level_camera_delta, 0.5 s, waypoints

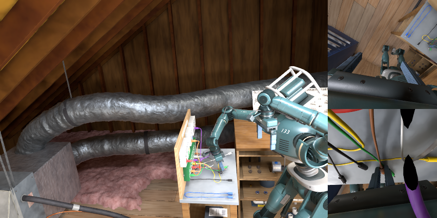R 285 1018 1633, 28 96 0, -4 1 100, 13. L 399 590 1133, 0 100 0, -14 0 99, 110. Base. Camera 1038, -4 32 95, 99 11 0

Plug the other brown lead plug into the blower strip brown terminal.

R495459500500475499488 L500500500 B500500500
